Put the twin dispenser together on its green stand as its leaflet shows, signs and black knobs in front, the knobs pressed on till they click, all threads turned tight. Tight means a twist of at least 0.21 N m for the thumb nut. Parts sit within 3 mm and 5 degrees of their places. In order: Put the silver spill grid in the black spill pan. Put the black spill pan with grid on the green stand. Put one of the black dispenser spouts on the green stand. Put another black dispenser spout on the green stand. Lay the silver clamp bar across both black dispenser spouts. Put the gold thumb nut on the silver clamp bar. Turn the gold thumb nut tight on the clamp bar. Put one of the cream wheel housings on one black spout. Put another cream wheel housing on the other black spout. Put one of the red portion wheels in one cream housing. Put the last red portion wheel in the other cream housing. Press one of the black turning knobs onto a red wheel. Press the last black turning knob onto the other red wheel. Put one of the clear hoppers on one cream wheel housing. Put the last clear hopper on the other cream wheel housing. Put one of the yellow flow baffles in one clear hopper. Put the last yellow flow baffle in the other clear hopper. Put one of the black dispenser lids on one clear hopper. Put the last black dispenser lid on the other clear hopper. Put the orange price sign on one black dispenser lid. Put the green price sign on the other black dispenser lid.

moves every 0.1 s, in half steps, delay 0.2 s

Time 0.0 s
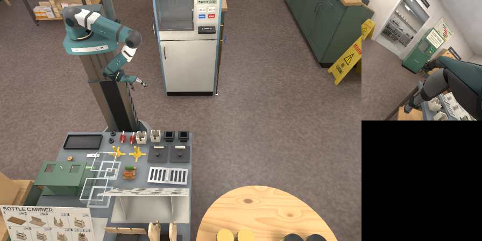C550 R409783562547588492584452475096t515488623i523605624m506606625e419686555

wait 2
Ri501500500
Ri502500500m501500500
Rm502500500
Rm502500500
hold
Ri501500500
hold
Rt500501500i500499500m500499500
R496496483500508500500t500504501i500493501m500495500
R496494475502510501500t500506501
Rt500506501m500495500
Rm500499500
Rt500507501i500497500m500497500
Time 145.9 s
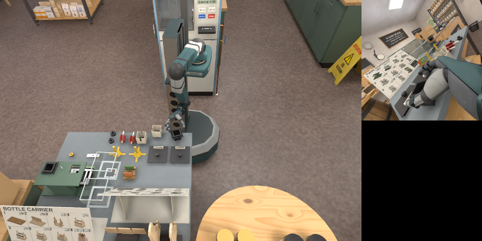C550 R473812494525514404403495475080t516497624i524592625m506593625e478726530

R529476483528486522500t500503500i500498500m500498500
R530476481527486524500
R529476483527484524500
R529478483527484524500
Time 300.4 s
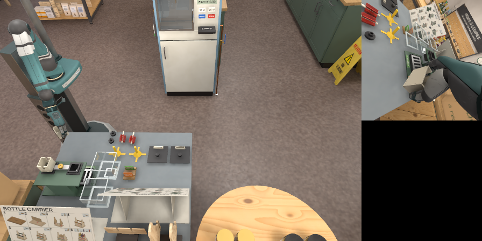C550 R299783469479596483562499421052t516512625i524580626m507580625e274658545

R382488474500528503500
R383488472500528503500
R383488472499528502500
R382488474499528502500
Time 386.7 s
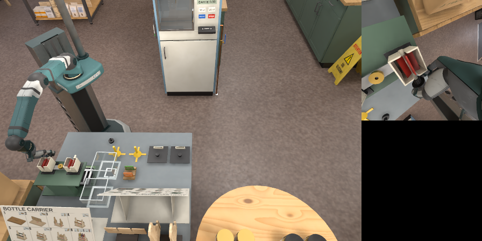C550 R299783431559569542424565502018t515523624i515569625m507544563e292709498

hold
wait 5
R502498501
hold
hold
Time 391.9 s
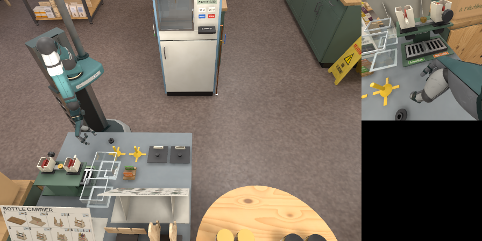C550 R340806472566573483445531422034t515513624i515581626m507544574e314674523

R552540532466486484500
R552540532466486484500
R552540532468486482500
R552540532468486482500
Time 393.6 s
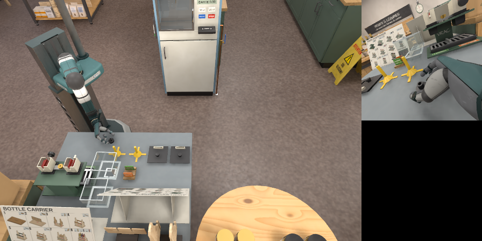C550 R361825485584546470467499406034t515513624i515581626m507544574e337719507

R500504500
hold
Rt500505500i501495500
hold
Ri500495500
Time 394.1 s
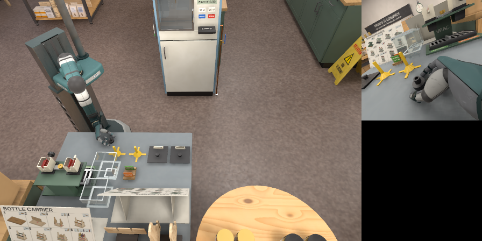C550 R361829485584546470467499406034t515513624i515581626m507544574e338724506

Rt500504500i500495500
Ri500495500
Rt500504500i500494500
Rt500504500i500494500
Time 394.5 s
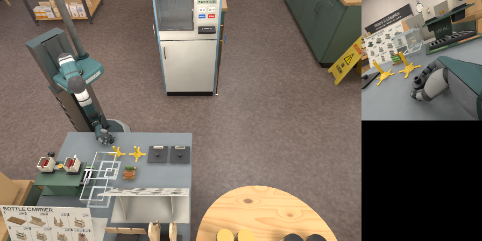C550 R361829485584546470467499406026t516518624i515575626m507544574e338724506

Rt500504500i500494500
Ri500496499
Rt500510498i501489497m500500498
Rt501518496i503482495m500500497
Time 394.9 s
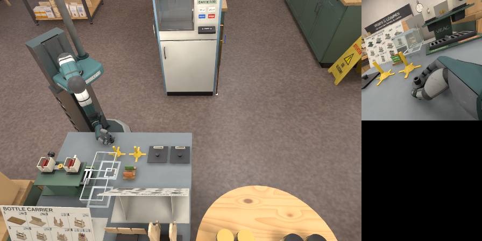C550 R361829485584546470467499406021t516521625i515570626m507544574e338724506

Rt501520495i503482494m500500497
Rt501521495i502480494m500500497
Rm500500497
Rm500500497
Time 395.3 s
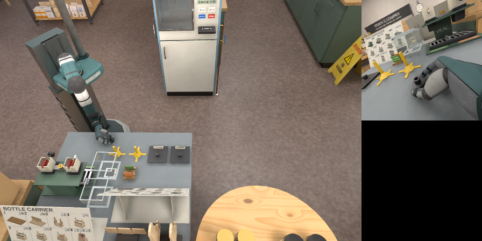C550 R361829485584546470467499406019t516522624i516568625m507544571e338724506

Rm500500497
hold
R497484500m500500497
R497458500502500501500
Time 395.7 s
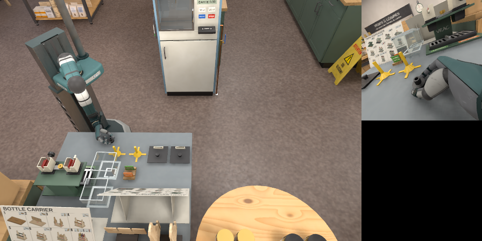C550 R361829485584546470467499406019t516522624i515568625m507544567e338724506

R491438495509504505500m500500497
R477434487519508509500
R465442482528510514500
R461454481531512516500
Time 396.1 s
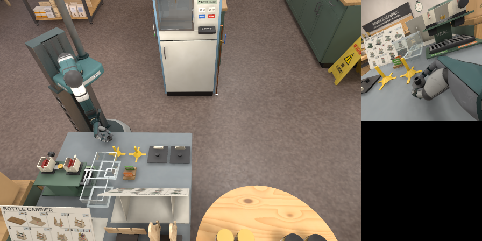C550 R360821484582549471465502406019t515522624i515568625m507544564e336714508

R459460480532512518500
R458462479534512516500
R456462477534512516500
R455464479535512515500
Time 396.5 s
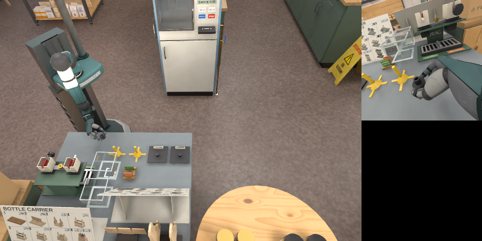C550 R351812480574563477457518412019t515522624i515568625m507544563e326691514

R456464477535512515500
R456464477535512515500
R455464476536512513500
R453464477536512513500
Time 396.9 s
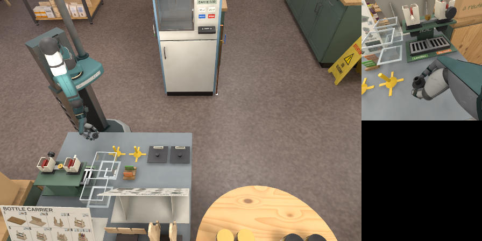C550 R342805476566574487447534422019t515522624i515568625m507544563e316674525

R453464477535512512500
R455466476536510510500
R455466476536510510500
R455468476537512509500
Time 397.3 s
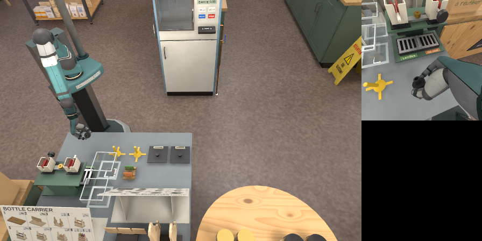C550 R333798473559581502438547437019t515522624i515568625m507544563e308666533

R455468476536512508500
R455468476537512506500
R455468476537510506500
R455468476537510506500
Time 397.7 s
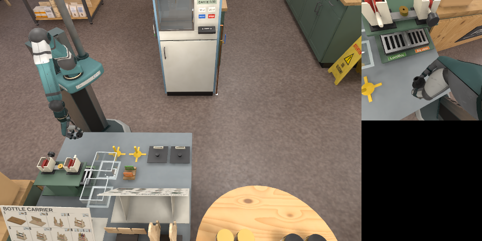C550 R324791468555581518430557456019t515522624i515568625m507544563e304665533

R457468476537510503500
R456470477537510503500
R456470477537510503500
R458470479538510502500
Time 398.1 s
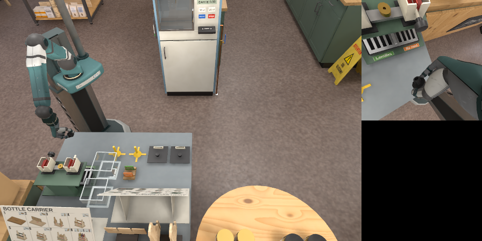C550 R315783464555576534426563478019t515522624i515568625m507544563e300669527

R468476482530508502500
R484488491516504500500
hold
hold
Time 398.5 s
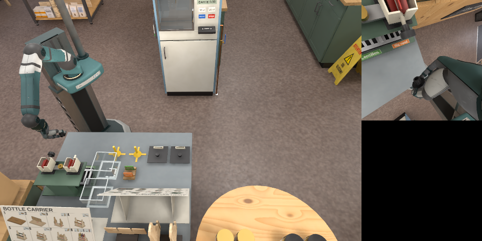C550 R307778460556568547424565498019t515522624i515568625m507544563e297677518

hold
hold
hold
B500500506
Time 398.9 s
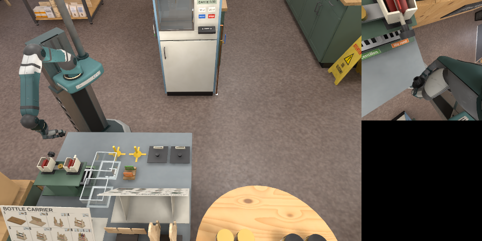C550 R307777461556568548424565498019t515522624i515568625m507544563e296678517

B500500518
B500500533
B500500546
R503500503 B500500557
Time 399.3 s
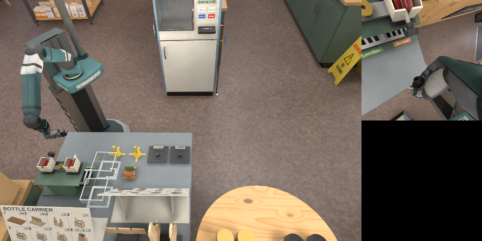C550 R311778461555567549424565495019t515522624i515568625m507544563e298678517

B500500566
B501500572
R503500500 B501500577
B501500580
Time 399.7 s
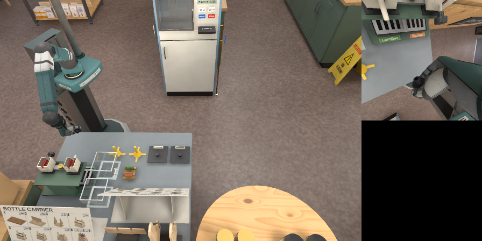C550 R332778468546568558426565483019t515522624i515568625m507544563e309678521

B500500580
B501500578
B501500572
B501500565
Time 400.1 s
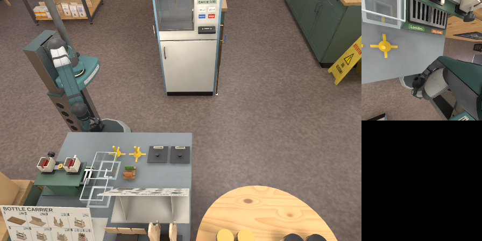C550 R358778482531568567432565466019t515522624i515568625m507544563e323678528

B501500555
R496498499 B501500544
B501500532
B501500518
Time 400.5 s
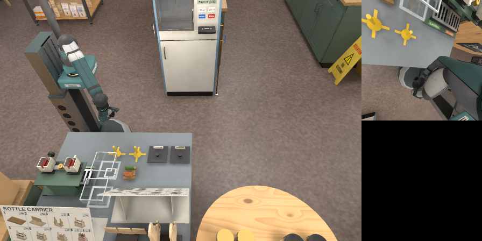C550 R376778497519568571439565455019t515522624i515568625m507544563e334678537

B504500506
R498500496 B514500500
B530500499
R504502498 B545500503
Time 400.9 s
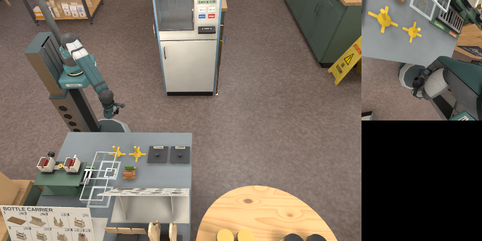C550 R380777501516568572441565452019t515522624i515568625m507544563e338678540

B553500506
B555501505
B551501505
B541501503
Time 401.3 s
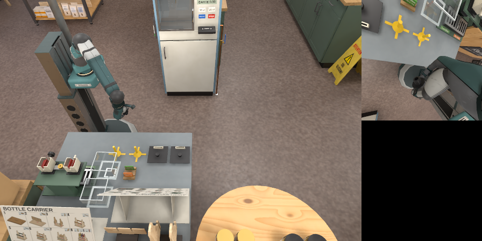C550 R398778500517568572440565453019t515522624i515568625m507544563e353678539

B526501502
B510501501
B501501492
B499501477
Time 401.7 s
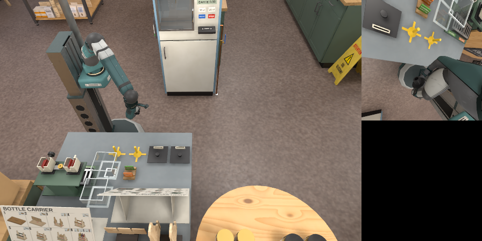C550 R414778500516568572441565452019t515522624i515568625m507544563e371678539

B501501462
R500502497t500521495i503481495m500501500 B501501450
R497500497500502500500 B501501441
B501501433
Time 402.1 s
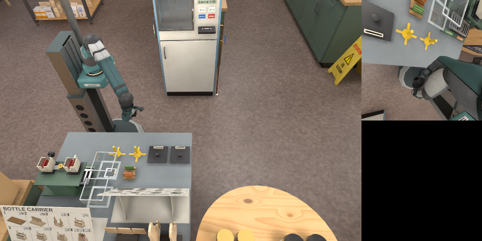C550 R407778494521568571438565457019t515522624i515568625m507544563e369678536

B502501426
R500500500 B502500421
B502500419
B502500419
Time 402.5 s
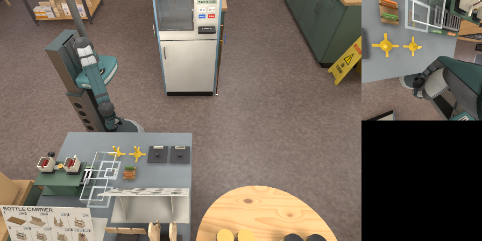C550 R387778478535568565430565470019t514522624i515568626m507545563e358678527

B502500421
R500500500 B502500424
B501500430
B501500438
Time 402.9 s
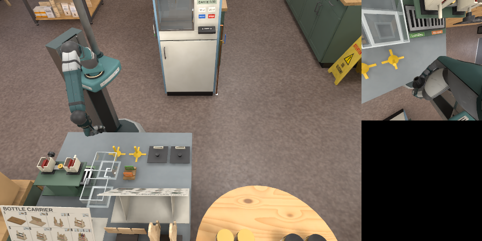C550 R361778465549568555425565487019t514522624i515568626m507545563e344678520

B501500448
Rt503520494 B501500459
R504500501 B501500471
B501501484
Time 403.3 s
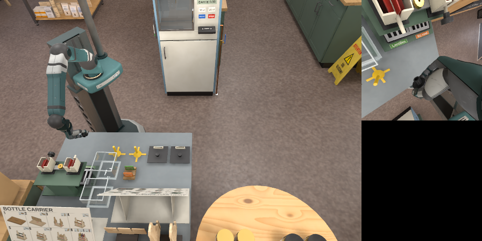C550 R339778459558568546424565500019t514522624i515568626m507545563e332678516

R504500501500498500500
hold
hold
hold
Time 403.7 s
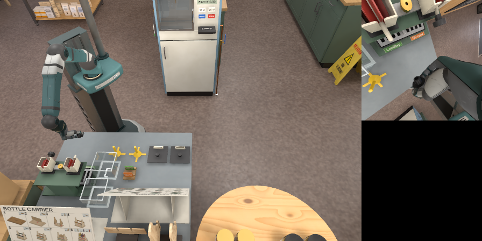C550 R335778458559567544424565503019t515523624i514568626m507545563e328678515

R501508469 B500500500
R500516436
R499522419
R499522419
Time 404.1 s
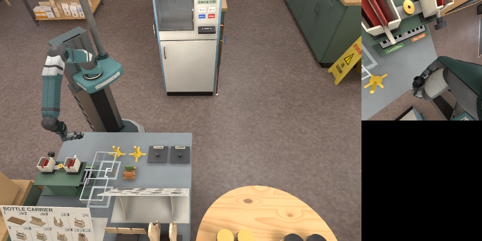C550 R335778454559568544424565503019t515523624i514568626m507545563e328679513

R499520422
R501520426
R500514452
hold
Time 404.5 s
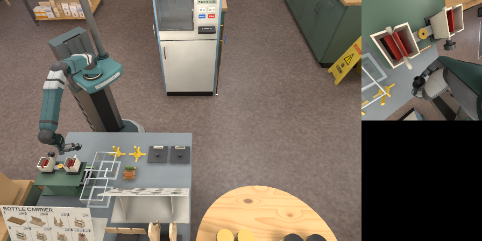C550 R335783438559567544424565503019t515523624i514568626m507545563e328695502

R497498500
hold
hold
hold
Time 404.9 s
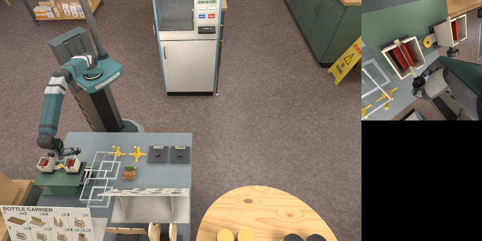C550 R335784434559568544424565503019t515523624i514568626m507545563e328703499

hold
hold
hold
R498498496497498500500
R499498492496496499500
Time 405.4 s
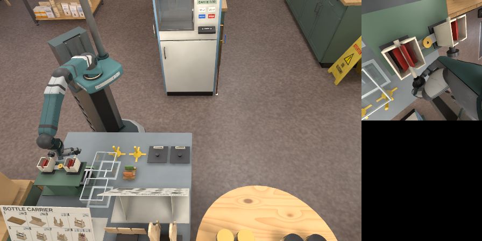C550 R335784434559568544424565503019t515523624i514568626m507545563e328703499

R499498489496496499500t501519496i504479494
R499500489
R499500489
R499500486
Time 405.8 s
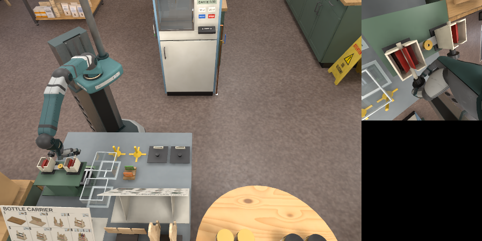C550 R335784432559568544424565500019t515523624i515568626m507545563e328703498

R499500483
R499500483
R499500486
R499500492
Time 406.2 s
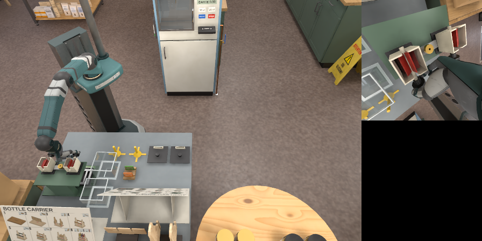C550 R335784429559568544424565499019t515522624i516568626m507545563e328708497

Rt503521495i502481494
hold
hold
R499500502
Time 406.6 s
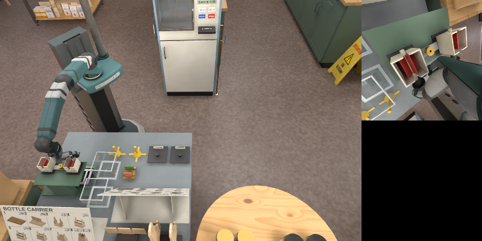C550 R335784427559568544424565499019t514522624i516568626m507545563e328711496

R499500507
R499498510
R501498511500502500500
hold
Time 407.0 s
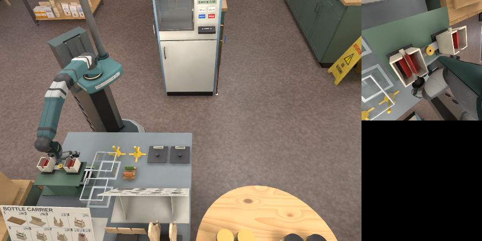C550 R335784428559568544424565499019t516522624i516568626m507545563e328710496

R502500501500500500500
hold
hold
hold
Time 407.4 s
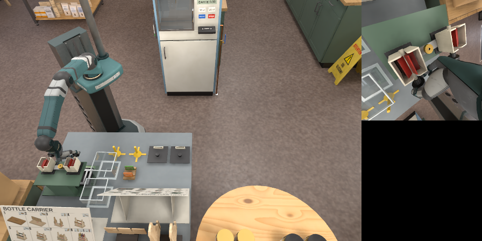C550 R335784429559568543424565500019t516522624i516568626m507545563e328707497

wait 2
R500500497
R498498496503500500500
R500498494
R500500494503500500500
R500500497
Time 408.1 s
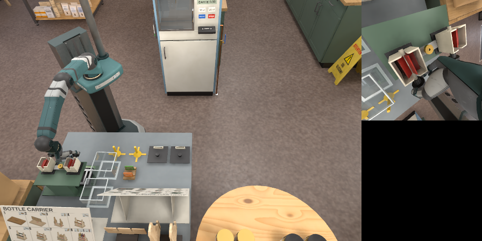C550 R334784429559568544424565501019t516522624i516568626m507545563e328709496

hold
hold
hold
Rt501510498i501490498
Rt501500500i500499500
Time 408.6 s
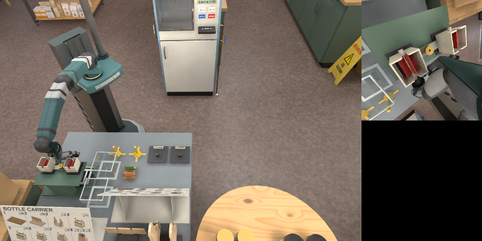C550 R334784428559567545424565501019t516522624i516568626m507545563e328712496

Rt500498500i500502500
Rt500496500i500504500
Rt499491500i500511500m500499503
Rt499490500i500512499m500499506
Rt499495500i499507499
Rm499500506
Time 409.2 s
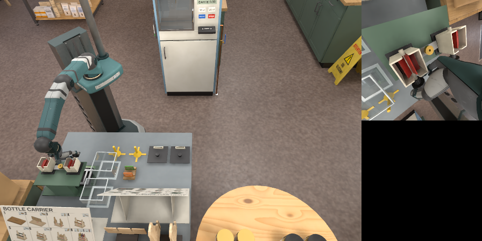C550 R334784428559567545424565501024t516519625i516572626m507545563e328712496

Rt500501500m499500505
Rm500500504
R501500511m500500503
R501498533
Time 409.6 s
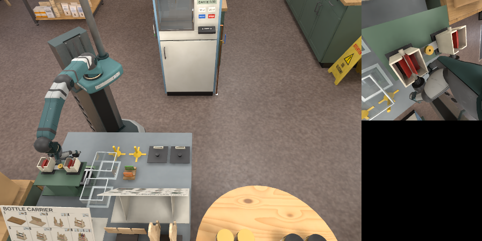C550 R334784428559567545424565501035t515512625i515581625m506544571e328712496

R500480540
R502454528
R504452511
R503472503
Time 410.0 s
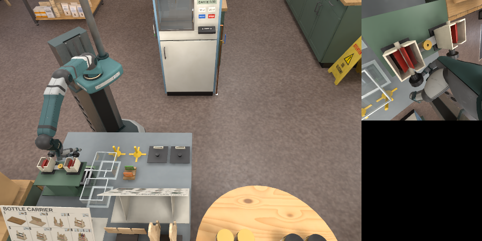C550 R334782433559567545424565501035t515512625i515581625m506544574e328703499

hold
hold
hold
Rt500499500i500503500m500500501
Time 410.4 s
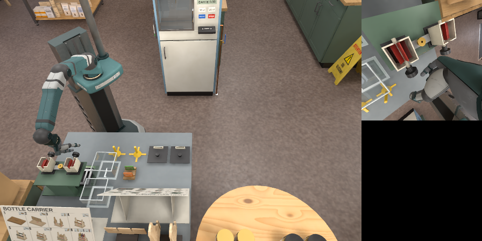C550 R335776435559568545424565501035t515512625i515581625m506544574e328698501

Rt500488500i501516498m499503511
Rt497471496i503533491m498527534
Rt498461488i505540484m498565537
Rt500465483i505529487m499578520
Rt501478485i504517490m500556501
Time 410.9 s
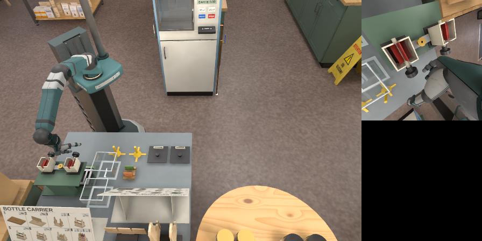C550 R335776435559567545424565501073t514493624i517605620m505557600e328698501

Rt502490491m500525494
Rm500510495
Rm500506497
R491500519498500499500t500504504i500495504m500497504
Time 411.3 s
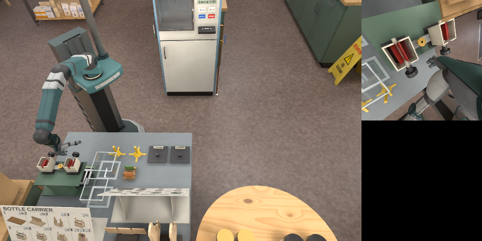C550 R335776435559567545424565501096t514465607i521628608m504625611e328698501

R475498555494500498500m500496504
R450492576487498497500t500504504i500495504m500495504
R423488563478494494500t500504503i500496503m500497502
R408488539476492494500t500504503
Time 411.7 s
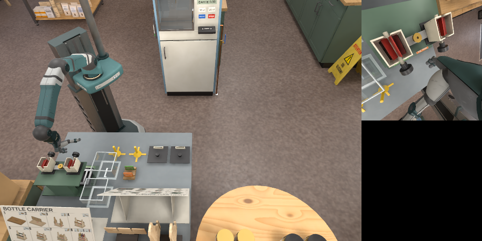C550 R331776441559568543425566499096t515467610i521625611m504625613e327692504

R400490526473490497500t500501500i499500500
R401488525473490500500t500504502i500497501m500497501
R400486526472490502500t500501500i500501499m501500500
R399486523473490506500t500504503i500497502m500498501
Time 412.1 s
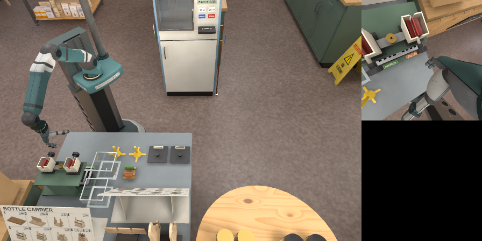C550 R311774449559573534428567482096t515470612i521622613m504623614e318677517

R399488523474490509500t500508504i500494503m500497501
R399488523475488510500t500512506i500491504m500495501
R398488525475488513500t500496498i500503499m500502500
R398486525476488516500
